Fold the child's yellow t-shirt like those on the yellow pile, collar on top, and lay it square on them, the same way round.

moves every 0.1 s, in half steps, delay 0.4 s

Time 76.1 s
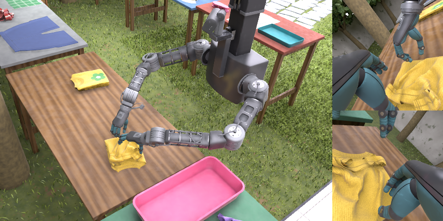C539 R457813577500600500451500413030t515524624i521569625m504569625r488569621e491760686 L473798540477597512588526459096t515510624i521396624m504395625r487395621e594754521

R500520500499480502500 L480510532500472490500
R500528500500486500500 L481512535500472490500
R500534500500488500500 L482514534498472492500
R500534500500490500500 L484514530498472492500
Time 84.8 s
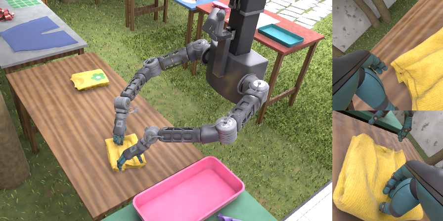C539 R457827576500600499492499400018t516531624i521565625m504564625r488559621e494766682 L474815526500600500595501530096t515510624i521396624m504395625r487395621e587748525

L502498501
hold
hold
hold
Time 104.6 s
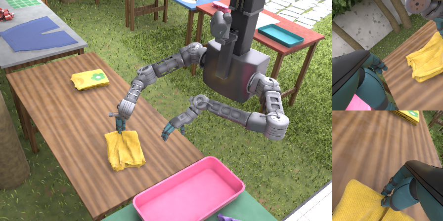C539 R454811580498597478470521593000t515540625i522554627m502550625r487547622e487763654 L526777544485599492588517545096t515510624i521396624m504395625r487395621e638731517

R502474494e493476495
R503468492500496500500e492470497
R504462491e492464494
R502456489500496500500e493460493
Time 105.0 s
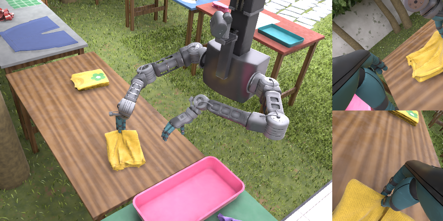C539 R454809580498597478470521593000t515540625i522554627m502550625r487547622e486761654 L526777544485599492588517545096t515510624i521396624m504395625r487395621e638731517

R504452488e495458494
R505448489500496500500e495454494
R505444489500496500500e496452492
R502442489501494498500e498448489
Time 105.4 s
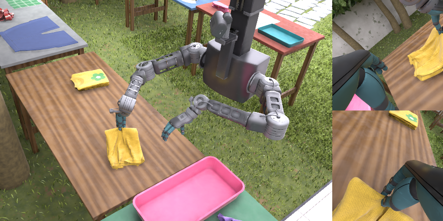C539 R455802578498597478468521593000t515540625i522554627m502550625r487547622e484755653 L526777544485599492588517545096t515510624i521396624m504395625r487395621e638731517

R502442489501492498500e498444492
R505440489503492499500e501444491
R504442491504492501500e505446489 Le500502500
R504442491504490501500e507446490
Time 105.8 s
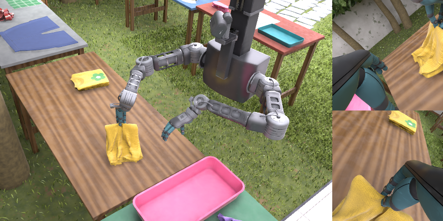C539 R456791576499597478466521592000t515541625i522554627m502550625r487547622e483746651 L526777544485599492588517545096t515510624i521396624m504395625r487395621e638731517

R504444491504490501500e509446487
R503446492504490501500e510452492
R502450494504490501500e511456495
R498452499504490501500e509460501
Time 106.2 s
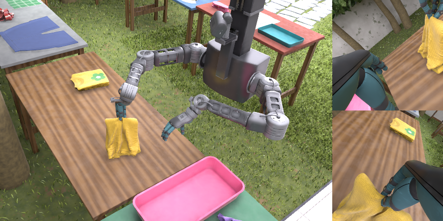C539 R456781574500598480461519590000t515541625i522554627m502550625r487547622e484735649 L526776544485599492588517545096t515510624i521396624m504395625r487395621e638731517

R495454504504488501500e506464502
R489458512507486500500e505462506
R485460519509484501500e503466514
R481462524508484503500e501464520
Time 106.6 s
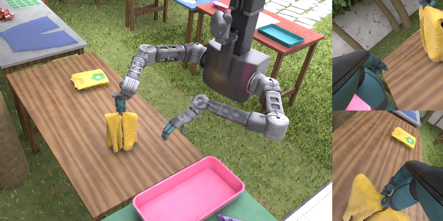C539 R457769573501599483454516587000t515541625i522554627m502550625r487547622e485725647 L526777544485599492588517545096t515510624i521396624m504395625r487395621e638731517

R479468527508484503500e500464524
R478472529506484502500e499464526
R478478529506484502500e500466529
R477480530508482503500e500466532
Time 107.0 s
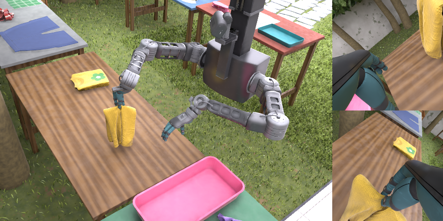C539 R455760575502599488445511583000t515541625i522554627m502550625r487547622e487717648 L526777544485599492588517545096t515510624i521396624m504395625r487395621e638731517

R475482533507482505500e499468533
R472484537507482505500e496476538
R470486540505484503500e492486543
R470486540505484503500
